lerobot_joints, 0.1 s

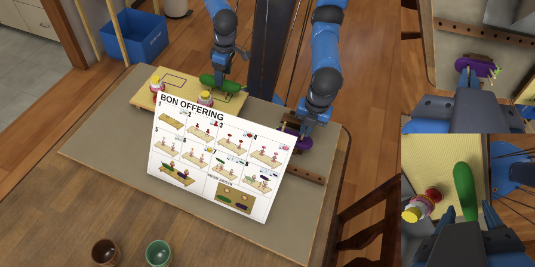R joints -32 -7 111 -1 -103 122, 345 -52 871, 1 0 -100, -100 0 -1, 64. L joints 11 4 94 0 -100 -10, 450 285 846, -3 0 -100, 0 -100 0, 7. Torso joints 755. Base. Camera 1095 247 1595, -53 -29 -80, -44 90 -3
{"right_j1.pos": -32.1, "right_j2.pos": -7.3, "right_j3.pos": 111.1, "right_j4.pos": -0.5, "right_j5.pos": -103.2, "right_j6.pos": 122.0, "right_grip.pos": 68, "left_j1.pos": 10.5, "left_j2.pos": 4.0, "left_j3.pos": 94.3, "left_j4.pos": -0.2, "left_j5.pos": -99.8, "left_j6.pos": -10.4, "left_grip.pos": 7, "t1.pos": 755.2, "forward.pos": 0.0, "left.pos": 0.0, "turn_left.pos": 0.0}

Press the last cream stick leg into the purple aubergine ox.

{"right_j1.pos": -32.1, "right_j2.pos": -7.3, "right_j3.pos": 111.1, "right_j4.pos": -0.5, "right_j5.pos": -103.2, "right_j6.pos": 122.0, "right_grip.pos": 68, "left_j1.pos": 10.5, "left_j2.pos": 4.1, "left_j3.pos": 92.4, "left_j4.pos": -0.3, "left_j5.pos": -98.2, "left_j6.pos": -10.4, "left_grip.pos": 0, "t1.pos": 755.2, "forward.pos": 0.0, "left.pos": 0.0, "turn_left.pos": 0.0}
